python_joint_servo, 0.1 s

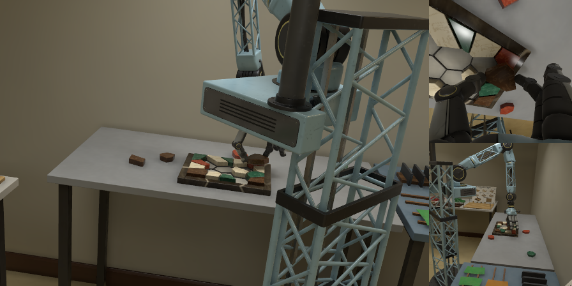R joints 17 55 -16 125 39 4 47, 439 -295 82, -12 -15 -98, -36 -91 18, 60, tips 0 -43 176, 30 102 174, 0 40 178, -30 95 176. Torso joints 733. Base. Camera -647 968 681, 68 -66 -33, -67 -74 11
arm.servo_j([0.292, 0.968, -0.282, 2.179, 0.684, 0.067, 0.813])
arm.gripper.move(0.060)
arm.move_thumb(0.000, -0.043, 0.176)
arm.move_index(0.030, 0.102, 0.174)
arm.move_middle(0.000, 0.040, 0.178)
arm.move_ring(-0.030, 0.095, 0.176)
torso.move(0.733)
base.move(0.000, 0.000, 0.000)

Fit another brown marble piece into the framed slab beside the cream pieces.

arm.servo_j([0.157, 0.997, -0.354, 2.166, 0.851, 0.125, 1.014])
arm.gripper.move(0.045)
arm.move_thumb(0.000, -0.034, 0.174)
arm.move_index(0.030, 0.108, 0.170)
arm.move_middle(0.000, 0.028, 0.175)
